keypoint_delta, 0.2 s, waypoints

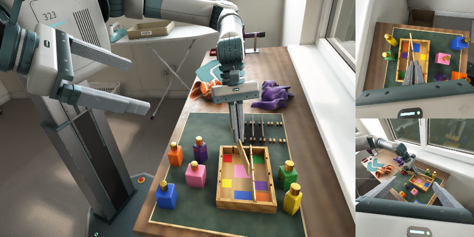R -117 177 394, 67 60 43, 33 28 -90, 128. L 118 462 529, 1 93 -37, -100 0 -3, 3. Camera 636, -8 56 82, 99 15 0

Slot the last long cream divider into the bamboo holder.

R500500500500500500500500500 L493524489489500506479500499
